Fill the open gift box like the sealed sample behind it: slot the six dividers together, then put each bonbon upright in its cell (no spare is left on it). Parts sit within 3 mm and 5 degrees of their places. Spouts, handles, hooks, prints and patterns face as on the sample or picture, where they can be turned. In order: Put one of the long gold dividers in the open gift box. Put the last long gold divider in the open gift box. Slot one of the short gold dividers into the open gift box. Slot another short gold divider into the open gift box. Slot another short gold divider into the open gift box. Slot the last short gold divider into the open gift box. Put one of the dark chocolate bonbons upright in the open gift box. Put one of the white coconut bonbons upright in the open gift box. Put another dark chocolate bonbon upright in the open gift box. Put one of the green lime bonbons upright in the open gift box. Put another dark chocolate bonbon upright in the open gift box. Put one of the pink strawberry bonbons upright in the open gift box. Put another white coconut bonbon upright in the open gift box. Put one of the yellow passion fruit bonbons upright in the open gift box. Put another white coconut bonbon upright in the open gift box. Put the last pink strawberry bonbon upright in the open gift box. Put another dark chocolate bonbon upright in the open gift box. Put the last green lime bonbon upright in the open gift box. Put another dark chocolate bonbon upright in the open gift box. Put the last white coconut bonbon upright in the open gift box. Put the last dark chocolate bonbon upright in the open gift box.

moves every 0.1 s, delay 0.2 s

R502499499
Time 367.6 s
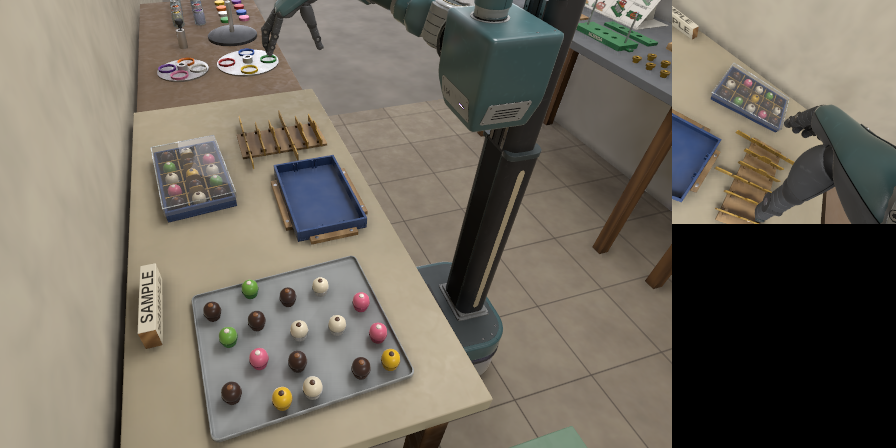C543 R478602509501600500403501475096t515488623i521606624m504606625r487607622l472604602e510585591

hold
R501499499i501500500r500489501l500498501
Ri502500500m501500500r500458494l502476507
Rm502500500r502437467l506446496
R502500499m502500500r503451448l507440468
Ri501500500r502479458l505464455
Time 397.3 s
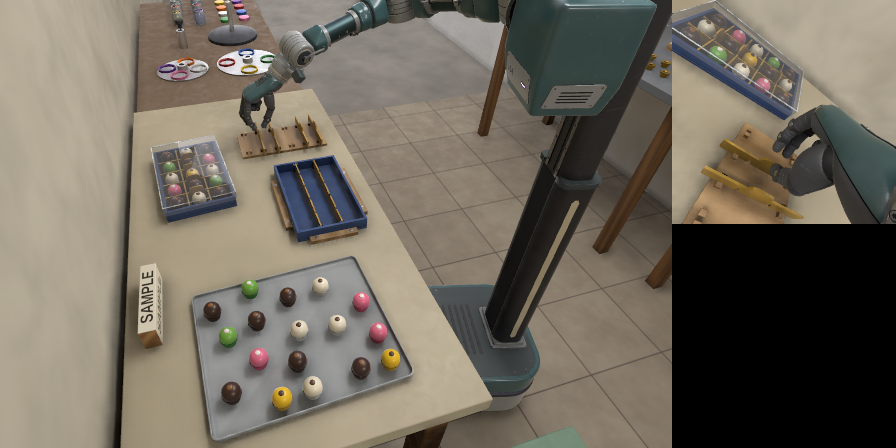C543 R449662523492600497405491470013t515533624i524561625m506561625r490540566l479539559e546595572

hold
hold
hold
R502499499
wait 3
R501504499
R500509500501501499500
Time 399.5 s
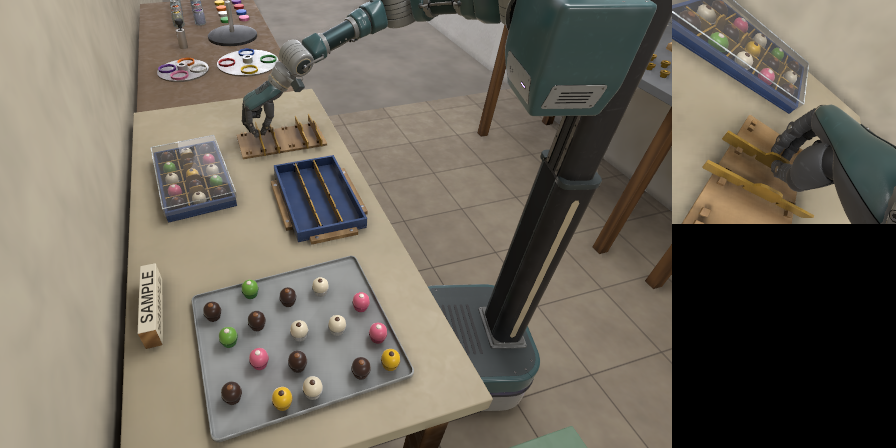C543 R449667523492600498405492471002t515538624i524555625m506554626r490540566l479539559e545597570

Rt501510496i499498498m499496497r500500497l500500498
Rt502515494i498496497m499494497l501500497
Rr500500497
Rt502512496r500500497l501501498
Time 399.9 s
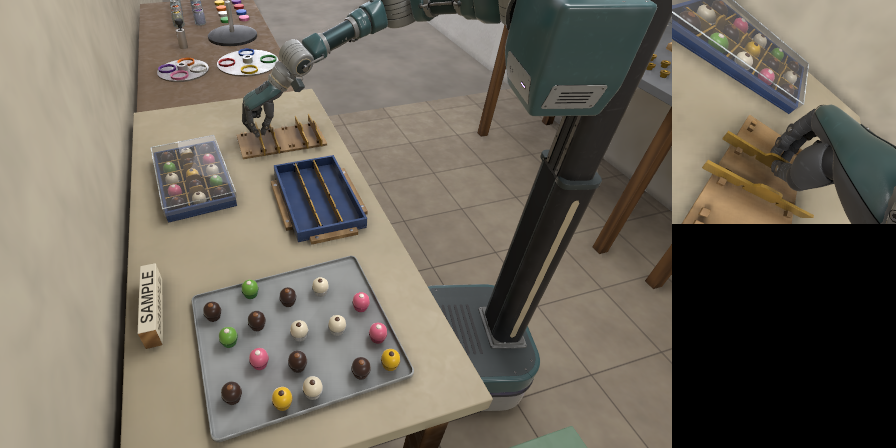C543 R449667523492600498405492471000t515538624i524553625m506553625r491540565l479539559e545597570

Rr500500497l500500498
Rr500500497l500500498
hold
Rt501512496r500500497l500501498
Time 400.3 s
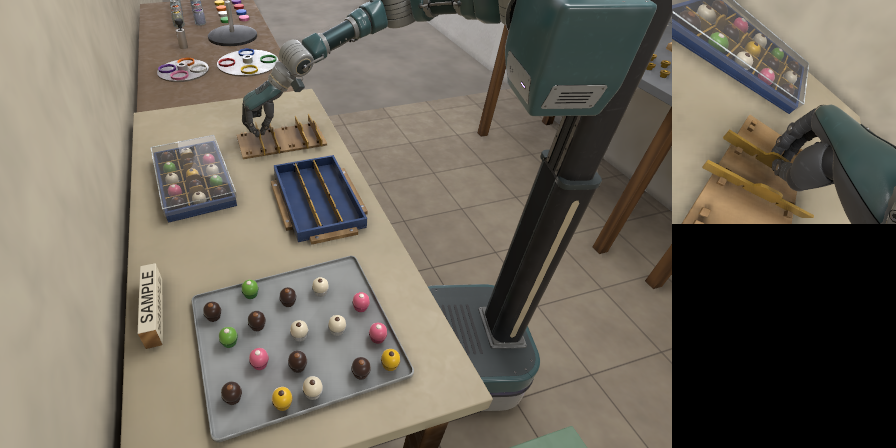C543 R449667523492600498405492471000t515540623i523553624m506553625r491540562l479540556e545597570

R502494498
R502486499
R502473497500501501500r499501499l500501498
R505461494500503500500
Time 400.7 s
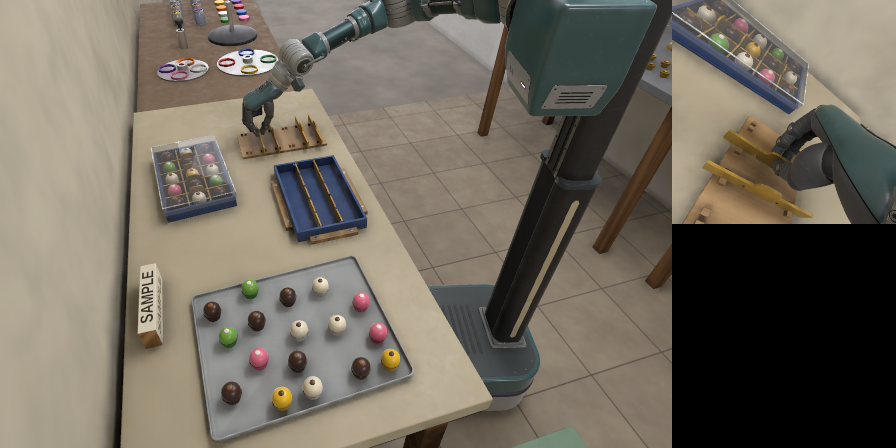C543 R449666523492600498405492471000t515540624i523553624m506553625r491540558l479541553e545597570

R511462484500508500500
R517475474500514500500r500502499
R521491466500518500500
R522497463500520500500
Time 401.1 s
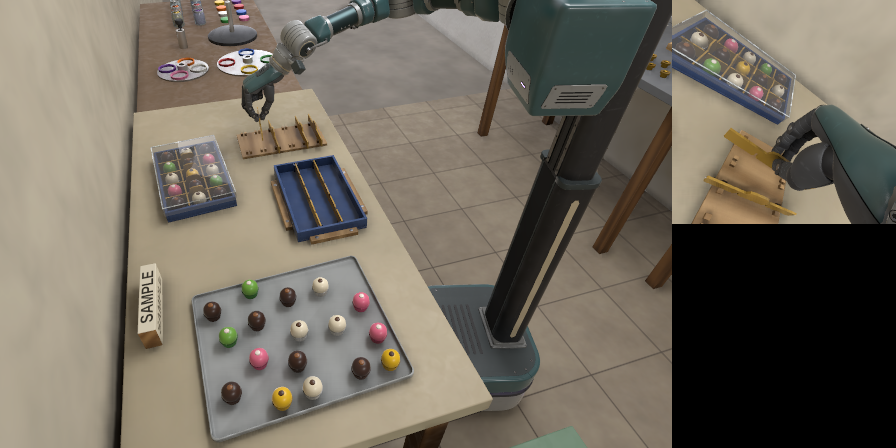C543 R451653520492600498403492478000t515540624i523554625m506553625r490541557l478541551e546592573

R523499463500521500500
R523499463500521500500
R523500464500520500500
R523500464500520500500
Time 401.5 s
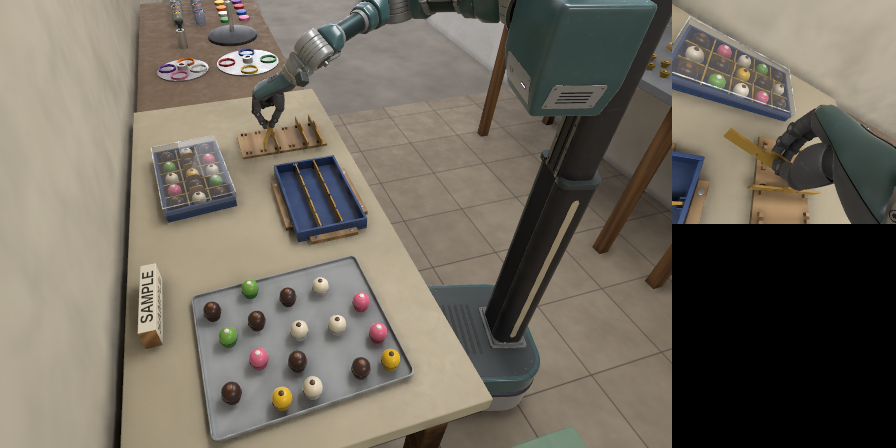C543 R460651505491600500401491506000t515540624i523554625m506553625r490542556l478541551e543594569

R523500464500520500500
R523499463500520499500
R523500463500520499500e479503459
R524500464500520499500e479495459
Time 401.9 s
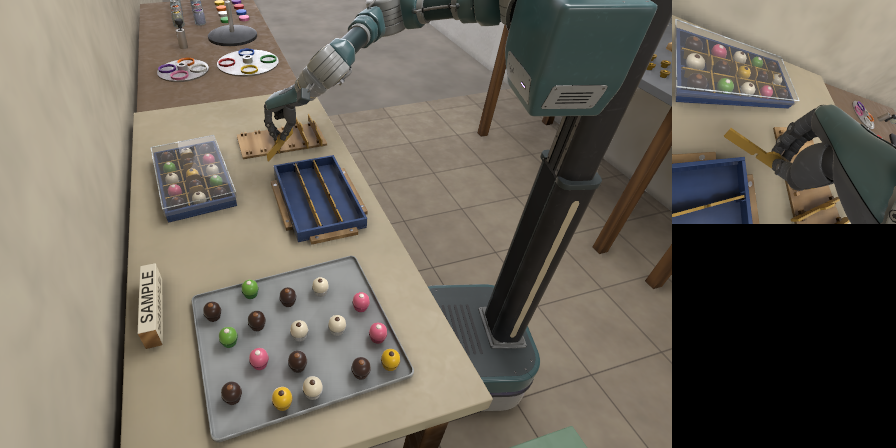C543 R468651491491600503406491533000t515540624i523554625m506553625r490542556l478541551e536599558

R523500464501520500500e479489456
R523499464501521500500e480487452
R523500463500521499500e483486451
R523500464500520499500e487488451
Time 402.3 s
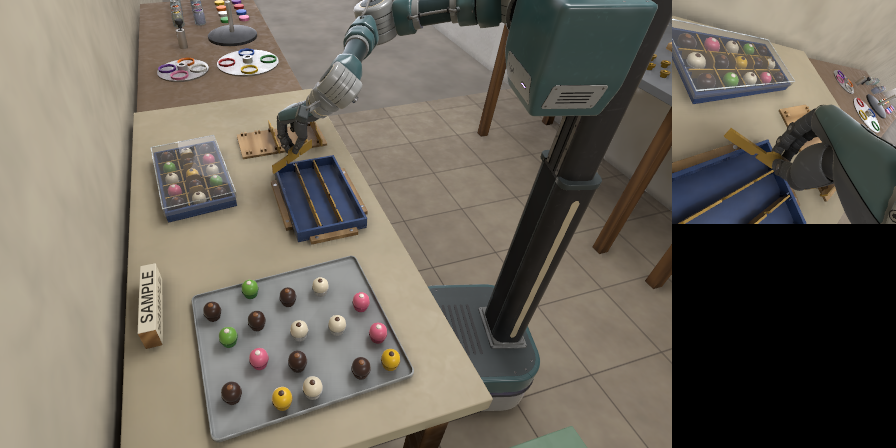C543 R477651477492600505419491557000t515540624i523554625m506553625r490542556l478541551e528598541

R523500464500520499500e490487449
R523500464501520500500e493487448
R523499464500520500500e497490450
R523499464500520500500e501493452
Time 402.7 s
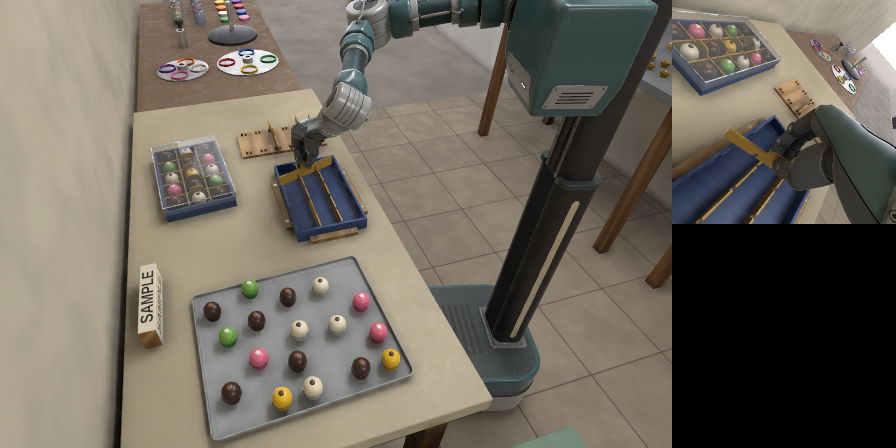C543 R486652463495600507438491578000t515540624i523554625m506553625r490542556l478541551e522593522

R522503466500519500500e504494453
R520510468500518499500e506496454
R516516476500514499500e507502465
R509519486
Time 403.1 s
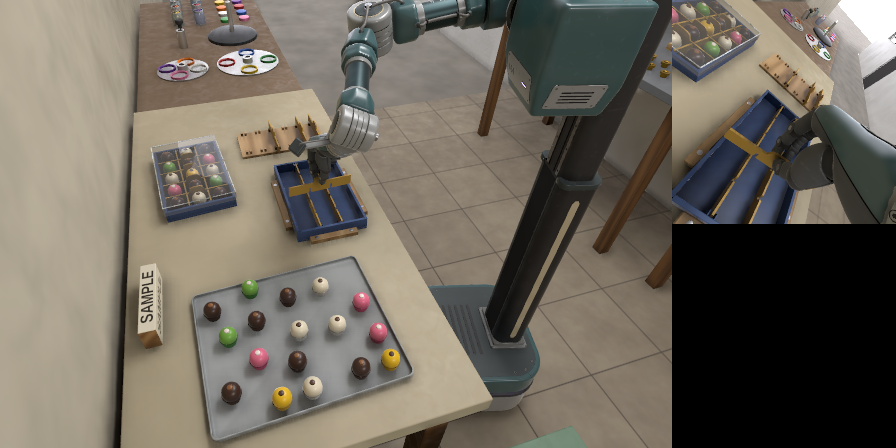C543 R494652449496600509461491592000t515540624i523554625m506553625r490542556l478541551e522589502

R504515496500502500500
R501508501
hold
R501500500
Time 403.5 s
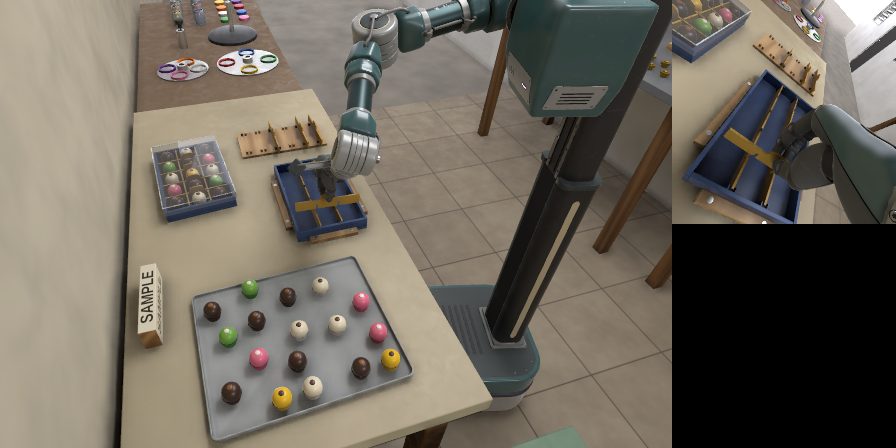C543 R497659444498600509471491595000t515540624i523554625m506553625r490542556l478541551e524591492

hold
hold
R499501500500499499500
R498504501499498498500e501508503
R497508502499498497500t500512496i500495499r500501499e502513504
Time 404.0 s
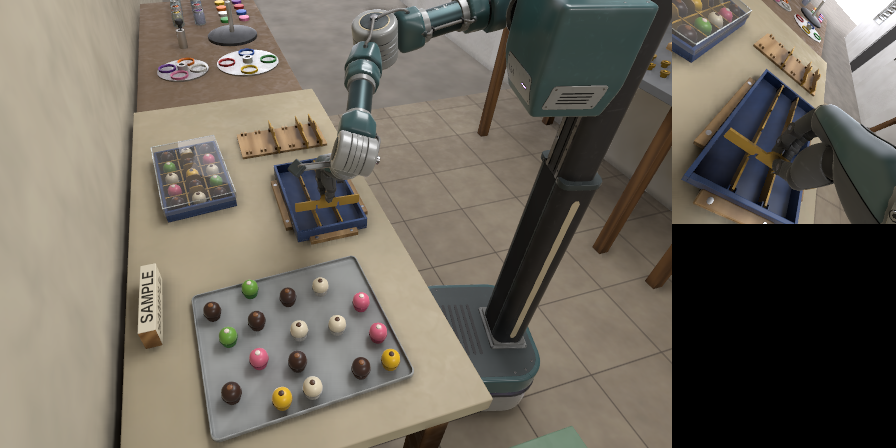C543 R497659444498600509470491595000t515540624i523554625m506553625r490542556l478541551e524592492

R499512502e503515503
R500513501500499499500
R501514500
R501514499
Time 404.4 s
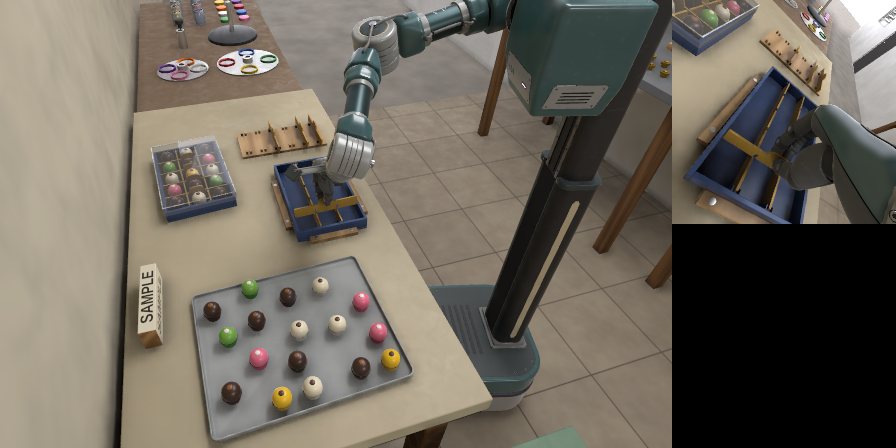C543 R496662444501600508468493594000t515540624i524554625m506553625r490543556l478541551e525595493

R501514500e504513498
R501509500
hold
R501502500
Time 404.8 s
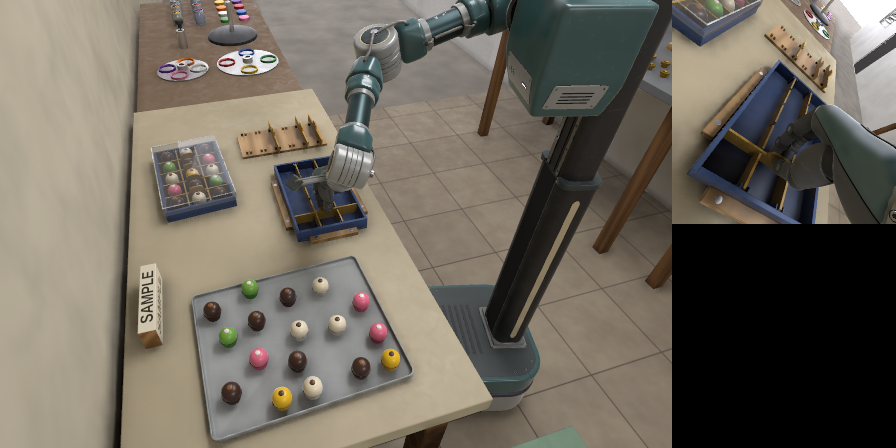C543 R496668444501600508467493594000t514540624i524553625m506553625r490543556l478541551e526599492

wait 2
R501501500t501506498i499498499m500497499
R501500500t501500500i500499500m500499500
Rt500499500i500501500m500501500
R501498500t500499500i500502500m500502500
R501490500t500498500i500503500m500503500
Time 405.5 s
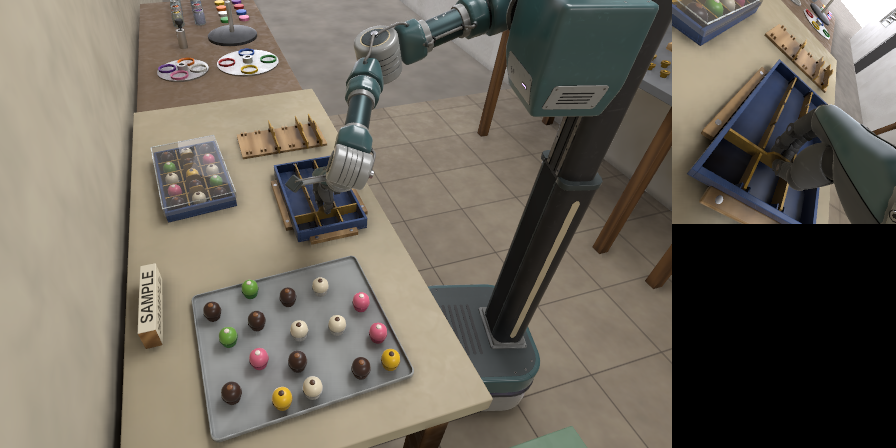C543 R496668444501600508467493594000t514539624i524554626m506554625r490543556l478541551e526600492

R501480502t500498500i500503500m500503500
R497472510500495500500t500495500i500505500m500505500r500499504l500500502
R492471520500489501500l500499503
R487480530500484501500t501497500m500503500r500498507l501498506e488472538
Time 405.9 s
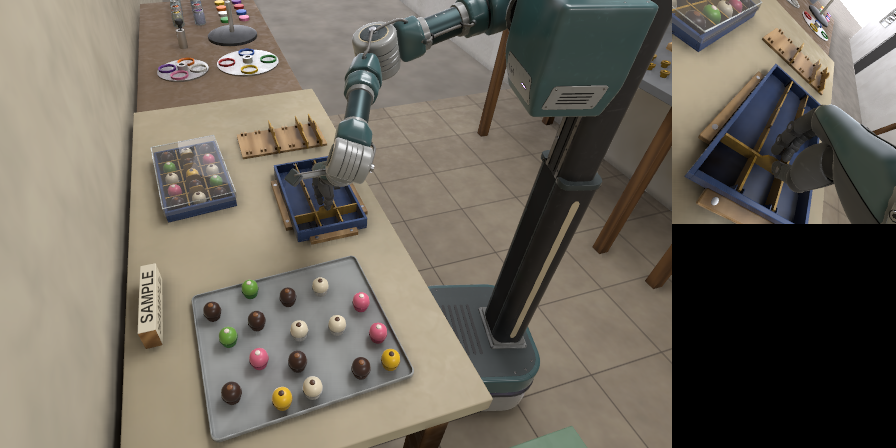C543 R496663445501600508467493594006t514536624i524557625m506557625r490543556l478541551e525598493

R485492535500481501500e490466541
R484499538500479500500r499501503l500500503e492464540
R484499538500479500500r500500502l500500502
R484499538500480500500r500500502l500500502
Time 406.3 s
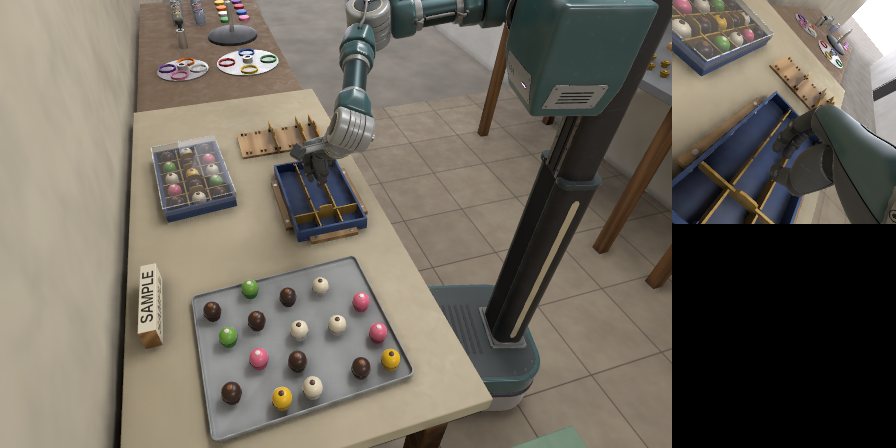C543 R490657457498600508446492584013t515533624i524561625m506561625r490541563l479539557e521588507

R483498537500480501500
R483500537500479501500r500499501
R483500537500479501500r500499501e510493550
R483499537499479501500e513496551
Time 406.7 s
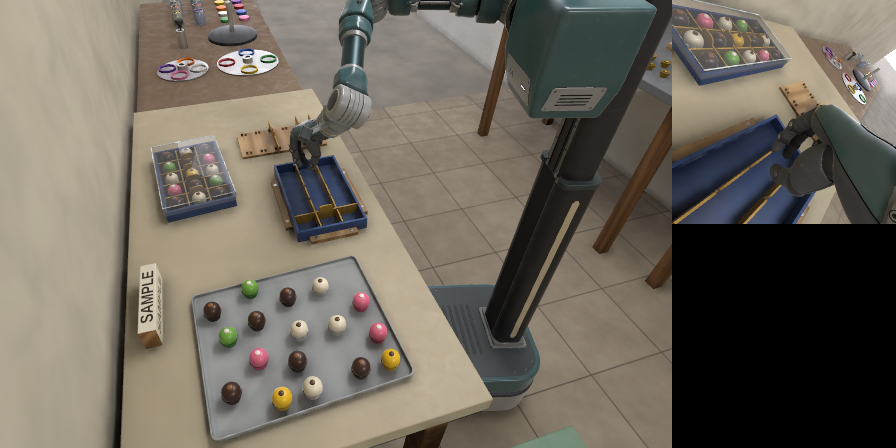C543 R483656472496600507425492565013t515533624i524561625m506561625r490541565l479540559e521578525

R484500537499480500500
R483500537500480501500
R483500537500479501500
R483499537500479501500
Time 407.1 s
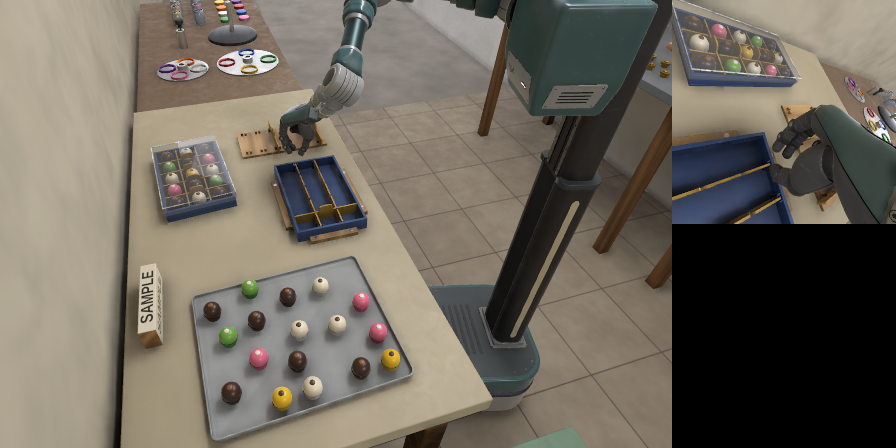C543 R476657488494600504409493541013t515533624i524561625m506561625r490540566l479540559e526575544

R483498537499480501500
R483499537499480501500
R483499537499479501500
R483500537500479501500
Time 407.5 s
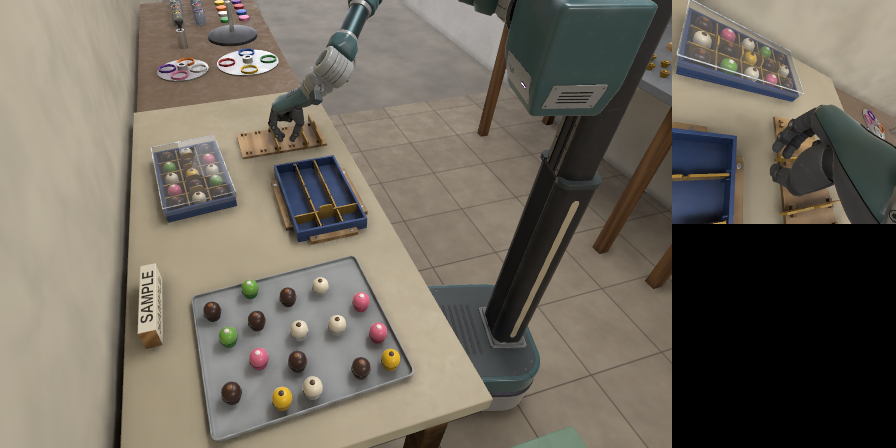C543 R469657503492600502401492514013t515533624i524561625m506561625r490540566l479540559e534572561

R483500536500480500500e519499521
R484502535500480500500e515502516
R486505532499482501500e510505511
R490511521500488501500e504510505
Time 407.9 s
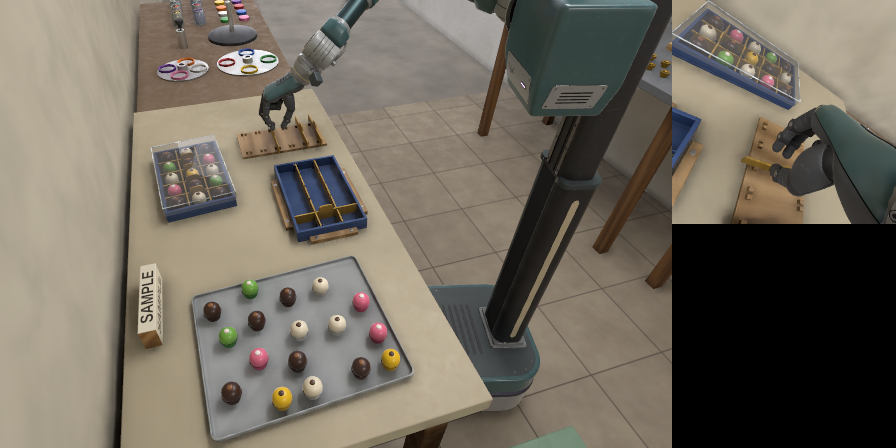C543 R462657518492600499401492486013t515533624i524561625m506561625r490540566l479540559e543571571

R496516509500494501500
R500512501
hold
hold
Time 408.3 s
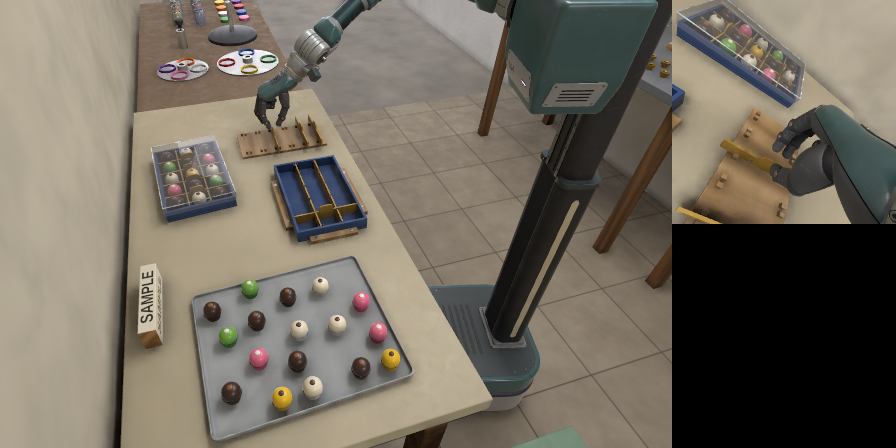C543 R459662526492600497405491471013t515533624i524561625m506561625r490540566l479540559e546574574

hold
hold
R500504500
R500508501501499500500
R500511500
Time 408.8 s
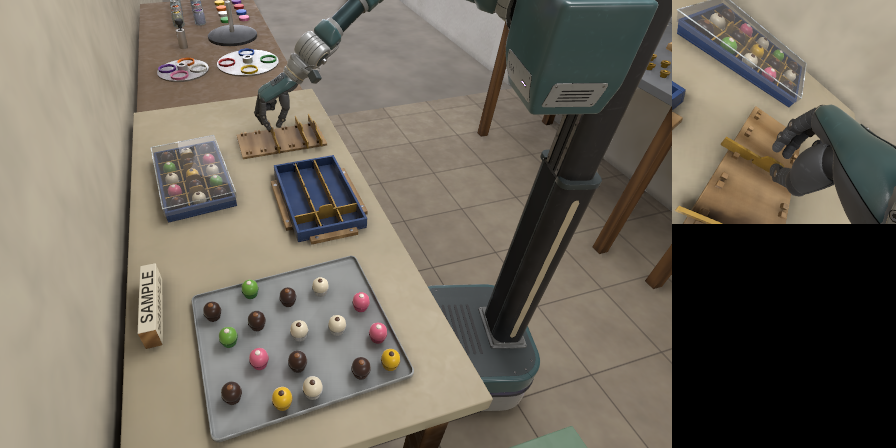C543 R459662526491600497405491471013t515533624i524561625m506561625r490540566l479540559e546575574

R501509499
hold
R502501499
hold
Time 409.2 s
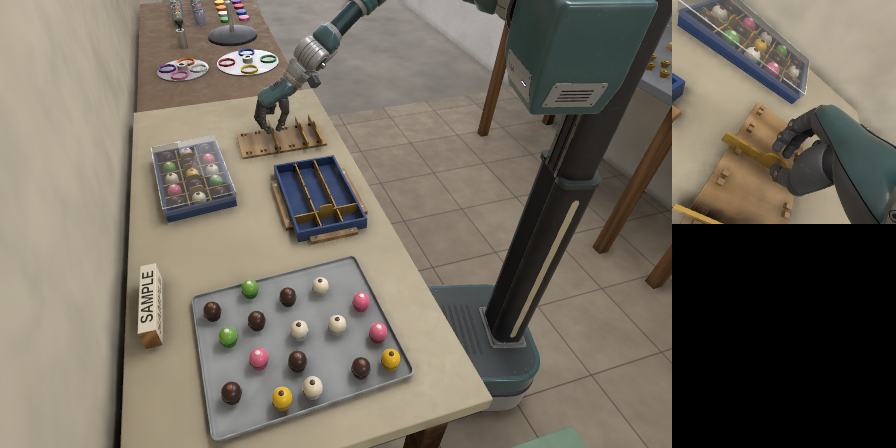C543 R458666527492600498405491470013t515533624i524561625m506561625r490540566l479540559e545577573

Rt500502500i500497500m500497500
Rt500504500i500495500m500495500
Ri500495500m500495500
Rt500504500i499494500m500495500
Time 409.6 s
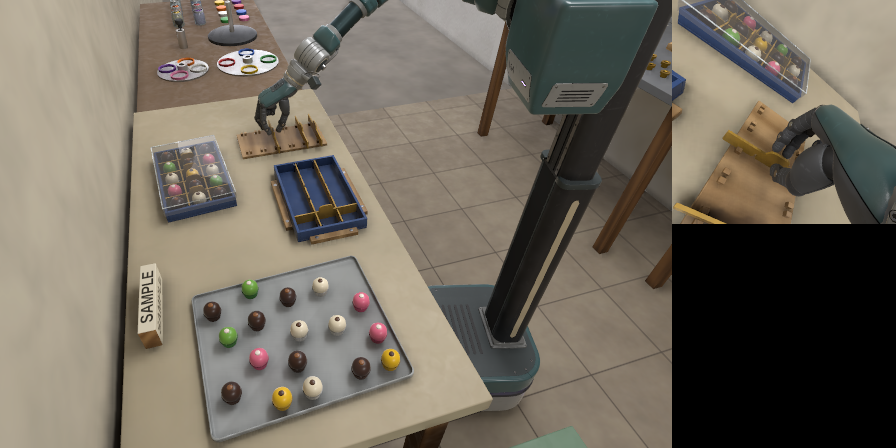C543 R458666527491600498405491470013t515533624i524561625m506561625r490540566l479540559e545577573

Rt500503500i499494500m500495500
Rt500504501m500495500
Rt500501499i500498499m500499499
Rt501507497i499497498m500498498r500500499l500500499
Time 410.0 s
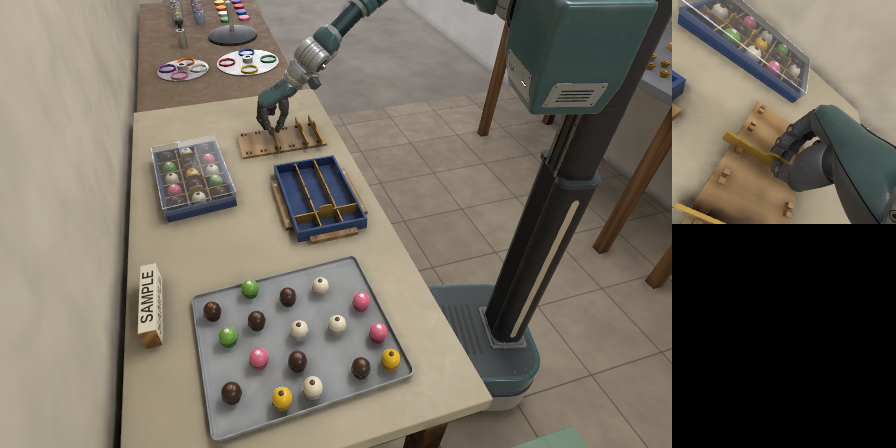C543 R458666527491600498405491470001t515537624i524553626m506554626r490540566l479540559e545577573

Rt501513495i499494497m500496497r500500497l500500497
Rt501514495m500495497l501500497
Ri498493497m499494497r500500497
Rr500500497l501501498
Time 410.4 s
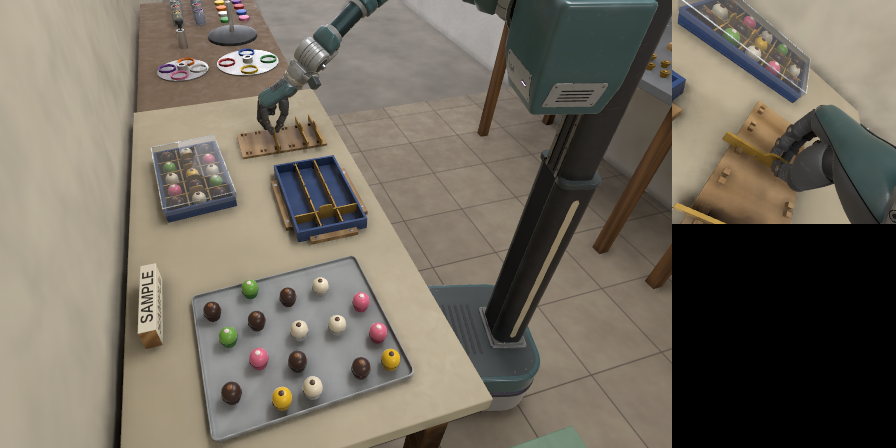C543 R458666527492600498405491470000t515538624i524552625m506553625r490540565l478540558e545577573

Rl500500498
Rr500500497l500500498
hold
Ri499493498r500501497l500501498
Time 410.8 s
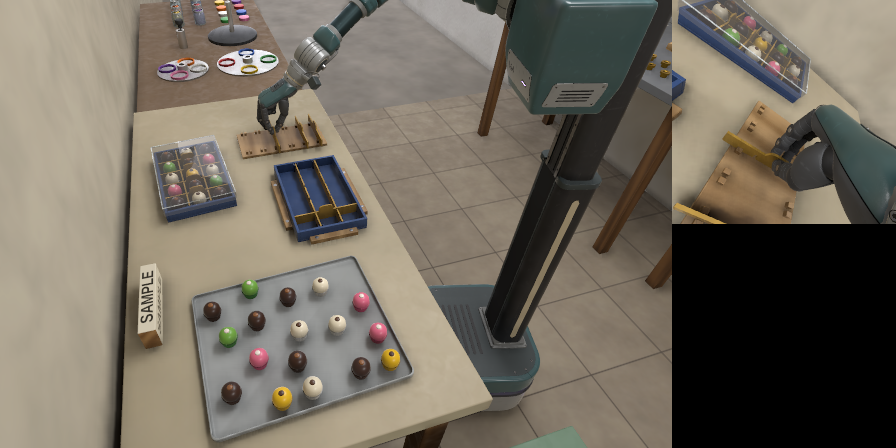C543 R458666527491600498405491470000t515539624i523552625m506552625r490540561l479540555e545577573

R501494499
R501486499
R502473497500501500500r500501499l500501498
R504460493500503500500
R509461485500508500500
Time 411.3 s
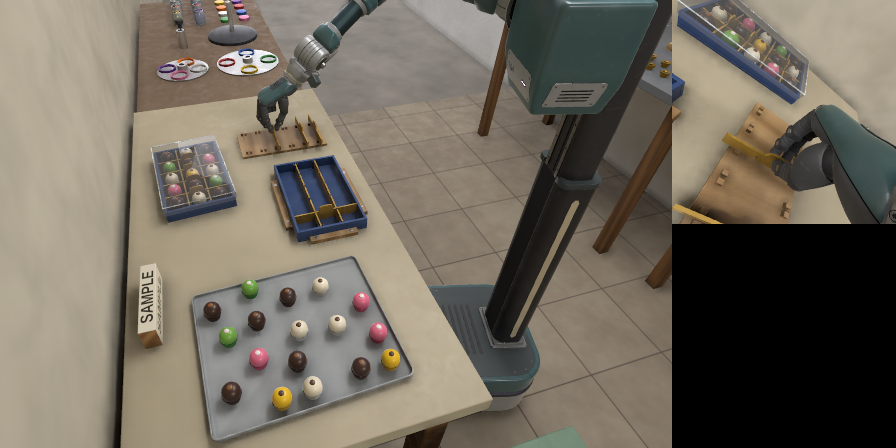C543 R458665527491600498405491470000t515539624i524552626m506552625r490541558l479541552e545576574

R514476476500514499500t502513495r499501499
R516492470500519499500
R516498467500520500500
R516499467500520501500
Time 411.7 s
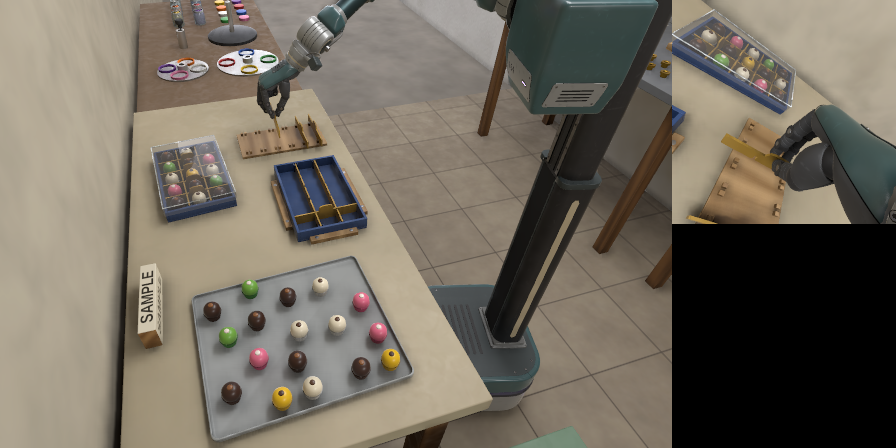C543 R461651522492600498402492480000t515539624i524552626m506552625r490542557l478542551e547571576

R517499467500520501500e480503478
R518500468500521500500
R517499468500521500500
R517500468500520500500
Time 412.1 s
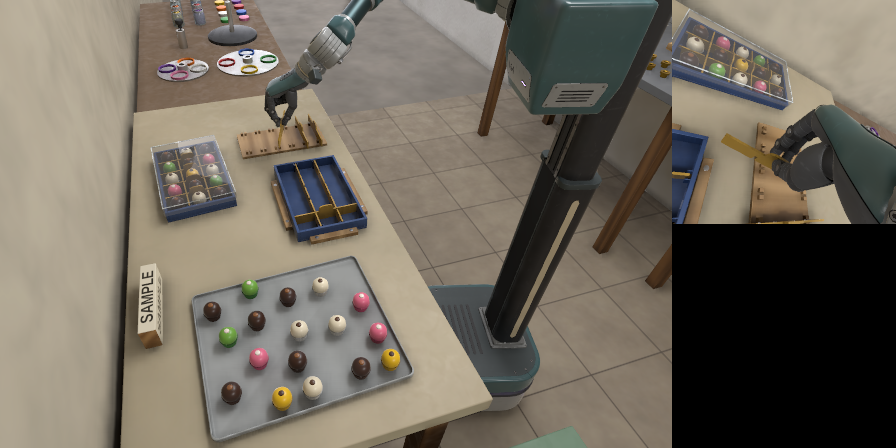C543 R467651509491600500401491508000t515539624i524552626m506552625r490542556l478542551e541574570

R517500468500520500500
R518500468500520499500
R517499468501521499500
R517499468501520499500
